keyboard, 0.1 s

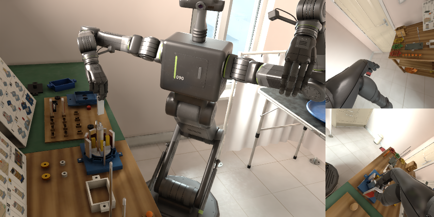R -210 600 1186, -1 100 -1, 54 0 -84, 5, tips 15 36 124, 24 55 126, 6 56 125, -10 43 56, -22 42 51. L 388 338 841, 0 100 0, 40 0 91, 96, tips 15 12 123, 21 -106 124, 4 -106 125, -13 -107 122, -28 -104 102. Base. Camera 816, 4 47 88, 100 -8 0

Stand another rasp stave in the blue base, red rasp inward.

R> d14 r1 s21 q9 x5
